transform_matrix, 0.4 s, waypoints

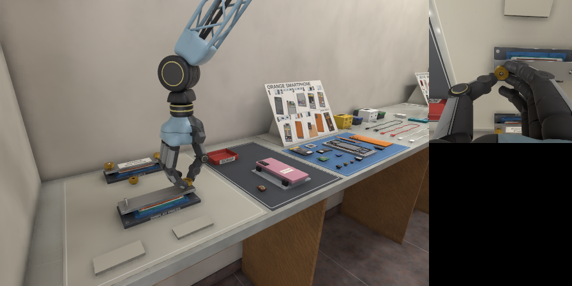R 749 -18 58, 0 1 -100, 23 97 1, 13, tips 0 -18 174, 30 16 177, 0 18 177, -30 7 174. Base. Camera 278 324 358, 68 -66 -33, -70 -71 -1
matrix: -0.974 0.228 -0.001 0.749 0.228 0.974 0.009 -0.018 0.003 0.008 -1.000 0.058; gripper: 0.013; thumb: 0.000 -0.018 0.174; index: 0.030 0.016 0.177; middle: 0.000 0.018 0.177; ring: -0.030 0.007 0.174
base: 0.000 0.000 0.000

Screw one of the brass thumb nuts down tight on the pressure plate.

matrix: -0.449 0.894 0.003 0.743 0.894 0.449 0.005 -0.025 0.003 0.005 -1.000 0.059; gripper: 0.000; thumb: 0.000 0.000 0.166; index: 0.030 0.006 0.173; middle: 0.000 0.006 0.173; ring: -0.030 0.007 0.173
